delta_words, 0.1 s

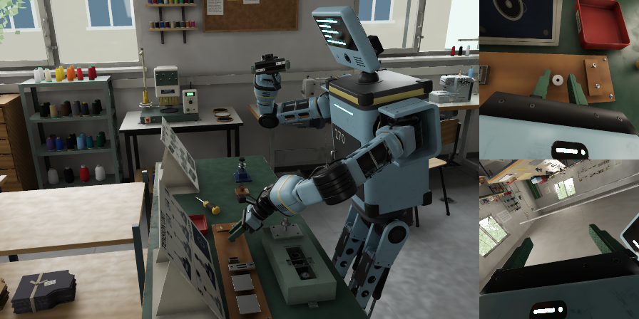R 107 186 1450, -4 -6 -100, 99 -13 -3, 110. L -38 738 1249, -70 71 5, 6 0 100, 33. Base. Camera 1619, -1 34 94, 100 2 0

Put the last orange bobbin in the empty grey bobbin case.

R right 0 L down 1 B500500500
